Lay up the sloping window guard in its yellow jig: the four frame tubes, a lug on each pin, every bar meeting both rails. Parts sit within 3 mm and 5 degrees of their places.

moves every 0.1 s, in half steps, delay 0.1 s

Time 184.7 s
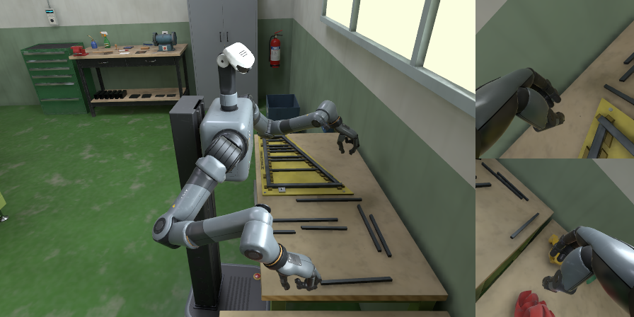C531 R532683387505600500600495505041t517518624i526576625m506576625r487541566e439671430 L620684559504600499403505524019t517471624i525436624m506436625r487460567e535678617

L512544375499492498500
L514546372499492498500
L514548374498494501500
L514550372498494501500
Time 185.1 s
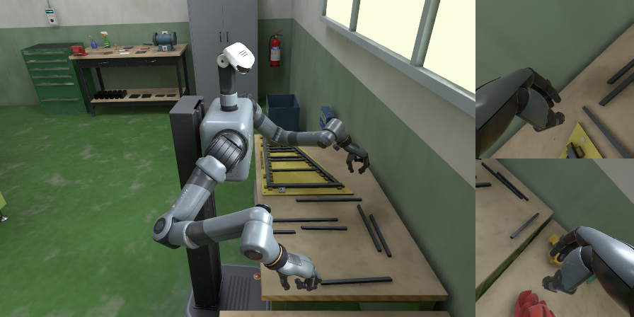C531 R532683387505600500600495505041t517518624i526576625m506576625r487541566e439671430 L623694531505600499402505518019t517471624i525436624m506436625r487460567e545681599

L514550374499492498500
L514548374499492498500
L512546375498492499500e531480407
L512544375498494499500e545456420
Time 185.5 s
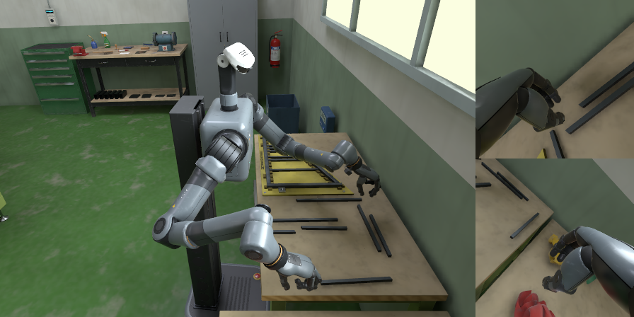C531 R532683387505600500600495505041t517518624i526576625m506576625r487541566e439671430 L626703507505600500401505513019t517471624i525436624m506436625r487460567e549681582

L513540383498494501500e540448417
L514536395498492501500e519456408
L509530423
L505524449498496499500
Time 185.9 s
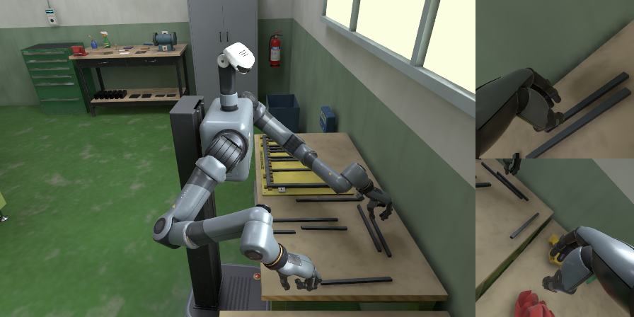C531 R532683387505600500600495505041t517518624i526576625m506576625r487541566e439672430 L629713479505600500400505507019t517471624i525436624m506436625r487460567e557670559

L504518476
L502512493
hold
hold
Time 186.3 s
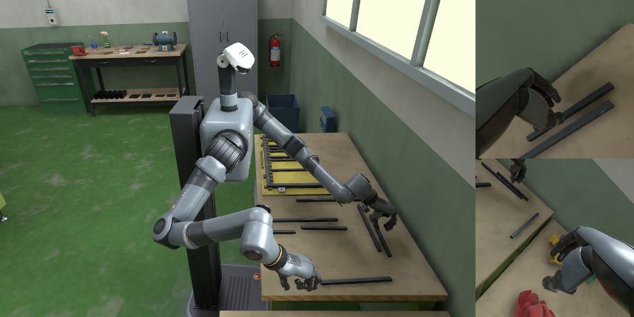C531 R532683387505600500600495505041t517518624i526576625m506576625r487541566e439672430 L630716474506600500400506506019t517471624i525436624m506436625r487460567e556669555

hold
L500508500
L500518500
L500526500
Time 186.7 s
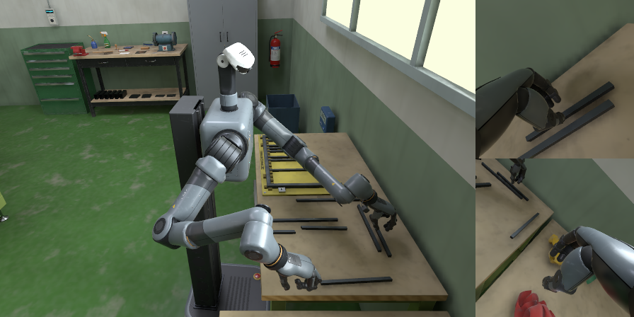C531 R532683387505600500600495505041t517518624i526576625m506576625r487541566e439672430 L630717475506600499400506506019t517471624i525436624m506436625r487460567e556669555

L501526502
L501524502
L500520500
L500512500
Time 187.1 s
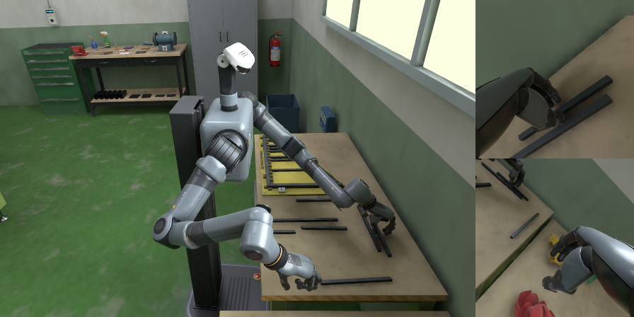C531 R532683387505600500600495505041t517518624i526576625m506576625r487541566e439672430 L630723475506600499400506506018t517471623i525436624m506436625r487460567e554670554

hold
hold
hold
L500506500t500496500i500504500m500505500
hold
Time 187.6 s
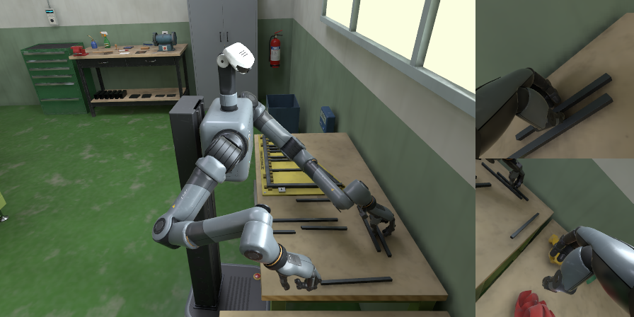C531 R532683387505600500600495505041t517518624i526576625m506576625r487541566e439672430 L630723474506600499400506506017t516470623i525437624m506437625r487460567e554670553

Li500504500m500506500
Lt501495500i500504500m500506500
Lt501495500i500504500m500506500
Lt501499500i500505500m500501499
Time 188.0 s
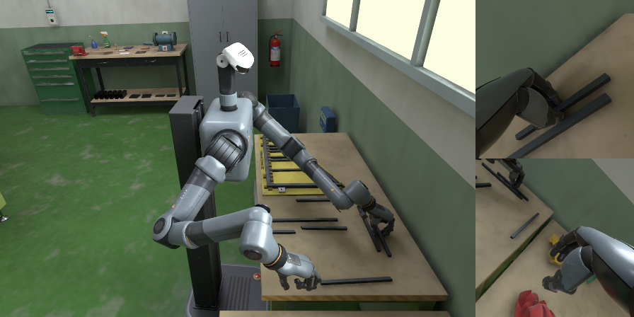C531 R531683387506600500600494505041t517518624i526576625m506576625r487541566e439672430 L630723474506600499400506506009t516468624i524442625m506443626r487460567e554670553

Lt502492498i500503499m500505498
Lt503477492i499509496m500511494r500500498
Lt505464484i499515493m500517491r500500497
Lt506462481i499517492m500519489r500500497
L503502503t506462481i499518492r500500497
